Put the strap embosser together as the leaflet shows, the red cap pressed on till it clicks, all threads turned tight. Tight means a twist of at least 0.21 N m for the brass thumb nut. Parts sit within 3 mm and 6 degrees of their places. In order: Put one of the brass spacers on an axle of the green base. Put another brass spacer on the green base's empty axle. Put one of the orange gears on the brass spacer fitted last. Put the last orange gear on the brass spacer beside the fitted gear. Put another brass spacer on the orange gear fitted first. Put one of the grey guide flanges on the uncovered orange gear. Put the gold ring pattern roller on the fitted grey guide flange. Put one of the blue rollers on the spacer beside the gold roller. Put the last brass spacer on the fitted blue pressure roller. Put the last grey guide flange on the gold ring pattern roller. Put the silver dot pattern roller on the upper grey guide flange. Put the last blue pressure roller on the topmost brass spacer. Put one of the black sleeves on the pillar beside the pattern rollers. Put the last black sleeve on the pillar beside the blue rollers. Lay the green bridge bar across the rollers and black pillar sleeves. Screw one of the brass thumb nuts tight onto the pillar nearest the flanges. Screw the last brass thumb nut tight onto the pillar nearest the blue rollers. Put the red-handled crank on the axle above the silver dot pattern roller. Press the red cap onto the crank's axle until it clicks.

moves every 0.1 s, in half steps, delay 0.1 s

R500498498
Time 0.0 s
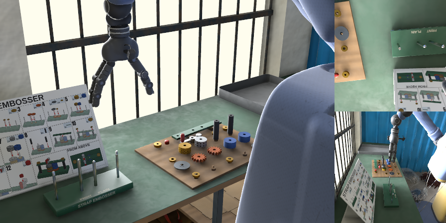C523 R465612544500600500411500454152t500408677i515590678m485590678e574508558

B500500506
B500500520
B500500538
B500500551
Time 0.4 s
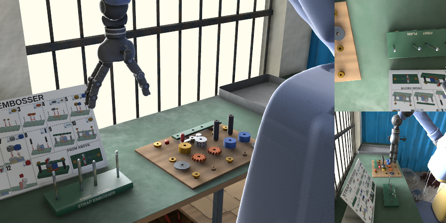C523 R457612534499600500415499447152t500408677i515590678m485590678e567508557

B500500557
B500500556
B500500546
B500500528
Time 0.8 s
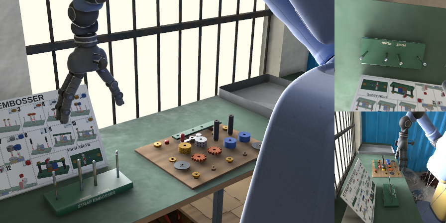C523 R442612512500600500424500436152t500408677i515590678m485590678e547507551

hold
hold
hold
hold
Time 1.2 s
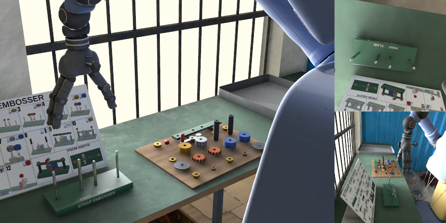C523 R442612511500600500424500435152t500408677i515590678m485590678e545507550

hold
R521502515500492500500
R547508534500484500500
R575512558500478500500
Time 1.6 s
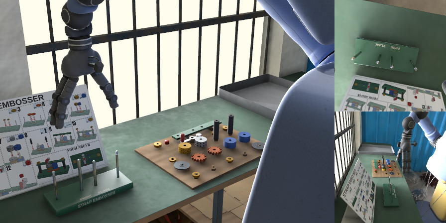C523 R446613515500600500428500431152t500408677i515590678m485590678e549507554

R592514573500472500500e583492567
R602516582500468500500e595490567
R603516579500466498500e596494562
R601518580500466498500e596500560
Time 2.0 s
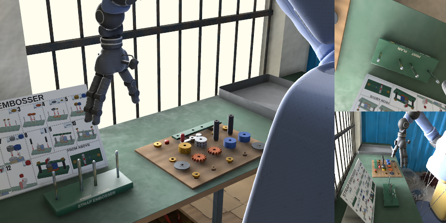C523 R469618534499600500448500415152t500408677i515590678m485590678e569505568

R599516578500468498500e597502554
R601516580500468498500e600504550
R601518580502468498500e601506545
R601518580502466498500e601508541
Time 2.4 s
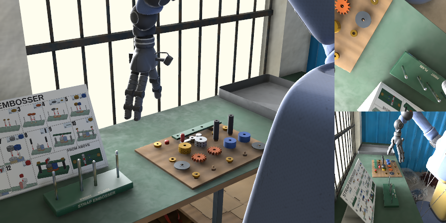C523 R488621549499600500467499406152t500408677i515590678m485590678e592506579

R599516580500468498500e602508537
R601516580500468498500e603510533
R601518580502468500500e602514529
R601518580502466500500e604518525
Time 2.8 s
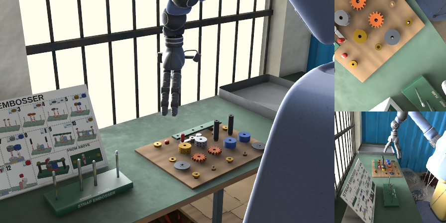C523 R510626567499600499491499400152t500408677i515590678m485590678e615508586

R601516580502466498500e601520521
R601516580502468498500e598524517
R600516582502468498500e600524515
R600516582502468500500e599528511
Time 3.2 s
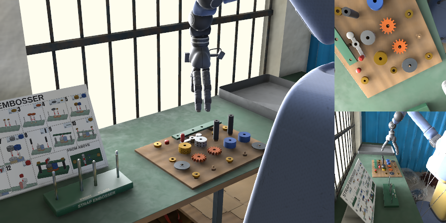C523 R534630587499600499519499402152t500408677i515590678m485590678e637513590

R601516580502468500500e597530507
R601516578502468498500e592532504
R599516580502468498500e587532501
R595516579502468498500e583534500
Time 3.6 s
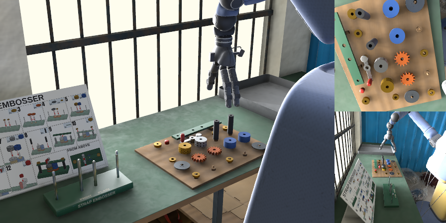C523 R553634602499600499539499408152t500408677i515590678m485590678e658519591

R590512574504470497500e577534499
R571510557504478497500e560544508
R547506538504486497500e543548515
R523502518502492498500
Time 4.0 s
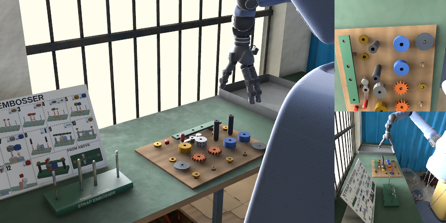C523 R568637615499600499555500416152t500408677i515590678m485590678e672528592

hold
hold
hold
hold
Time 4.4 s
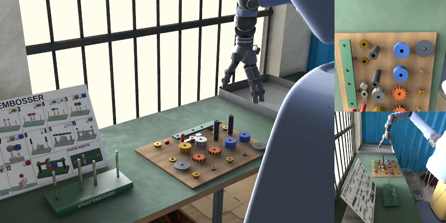C523 R569637616500600500556500417152t500408677i515590678m485590678e673529592

hold
R500496498
R497494496
hold
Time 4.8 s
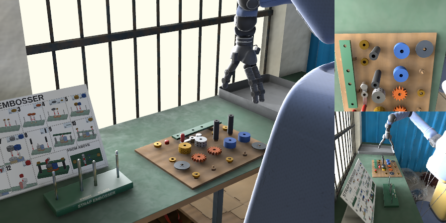C523 R569637616500600500556500417152t500408677i515590678m485590678e673529592

hold
hold
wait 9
R497500496500516502500t500504500i500496500m500496500
R496506499503534506500t500512500i500488500m500488500
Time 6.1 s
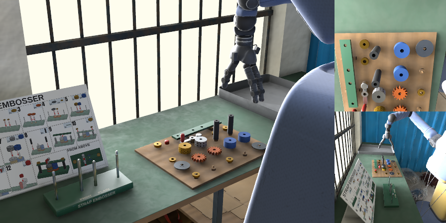C523 R568637616499600500549500413152t500411677i515587678m485587678e673529592

R494510499503550508500
R494512499503560508500t500510499i500489499m500489499e519526507
R492514499506566509500t500508499i500489499m500489499e515524505
R490514500508566509500t500507500i500489500m500489500e511522506
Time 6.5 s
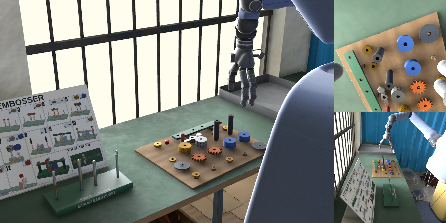C523 R567640617495600504512505401128t500423676i515573678m485573678e676534594

R490514500509566507500t500506500i500488500m500488500e503518508
R492514499509566507500t500506500i500487500m500487500e495512507
R491514497509566505500t500507500i500488500m500488500e487506508
R489512498509568505500t500508500i500488500m500488500e477500510
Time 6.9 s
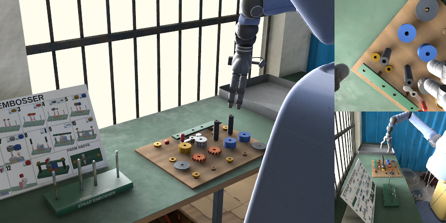C523 R565644617495599514458511410102t500432677i515557678m485557678e675535595

R487514498511568502500t500509500i500495500m500495500e466494512
R490516500511566502500t500509500i500495500m500495500e455492512
R490516500510566500500t500510500i500497500m500497500e446490514
R490516500510566498500t500510500i500497500m500497500e435488513
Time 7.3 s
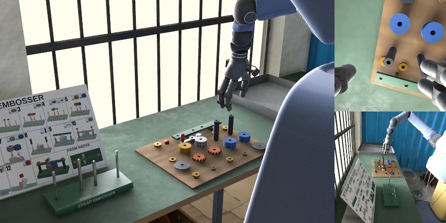C523 R563648618501598521424515436087t500442677i515551678m485551678e665532597

R488518500512566498500t500502500i500495500m500495500e425488513
R488518500511566496500t500502500i500499500m500499500e421490514
R490520500509566494500t500504500i500497500m500497500e417494514
R488522500509566494500t500512499i500493499m500493499e415494511
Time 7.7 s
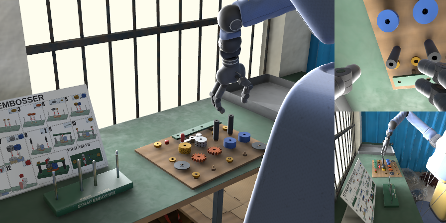C523 R561653619517596524403520486077t500449677i515548678m485548678e648529600

R488524502507564495500t500502500i500501500m500501500e406478498
R488526502507566493500t500498500e404482498
R488526502507564493500e414508509
R490534502507562491500e424524515
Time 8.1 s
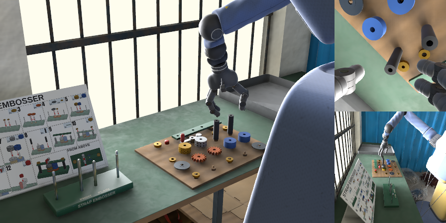C523 R559658619530594518407524528076t500450677i515549678m485549678e628527600

R490546504505562491500e416516507
R490552504503558491500e420522508
R492550501503542495500e447534513
R496544499502522498500
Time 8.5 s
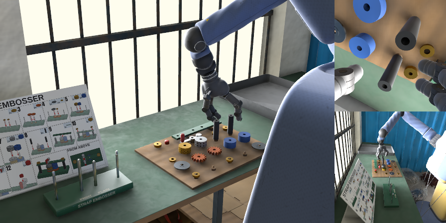C523 R557669620540591506427528563077t500449677i515549678m485549678e613531602

R500526498500508500500
hold
hold
hold
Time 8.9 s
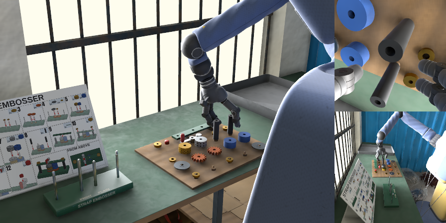C523 R557673620540591504430528565077t500449677i515549678m485549678e612534603

hold
hold
R502512498
R504524497502500500500
R502524498
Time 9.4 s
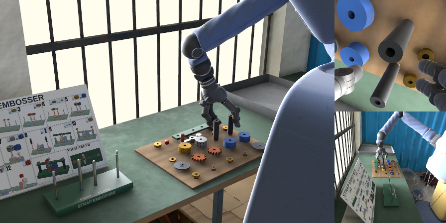C523 R557675620540591504430528565077t500449677i515549678m485549678e612536604

R499514496
hold
Ri500502501
R502504498i500502501
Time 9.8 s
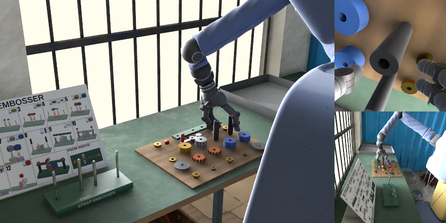C523 R557677620540592505430527566077t500449677i515548677m485549678e612537604

hold
R503504495i500503501
R507502484i500504502
R510500476
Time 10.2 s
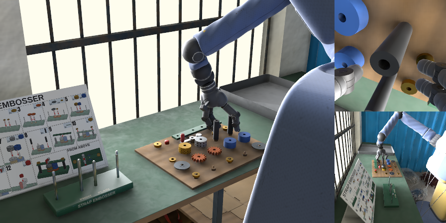C523 R557677620539592506429526566078t500449677i515550677m485549678e613537604

R513502469e498502500
R512504465e496502501
R512504465e498504502
R513504467i500499501
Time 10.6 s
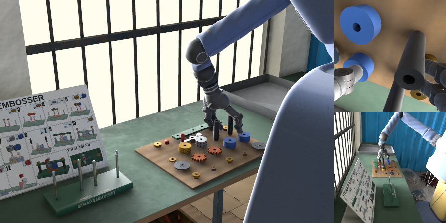C523 R560677613539592506429526566079t500449677i515552678m485549678e614535604

R510504478
Ri500498501
hold
hold
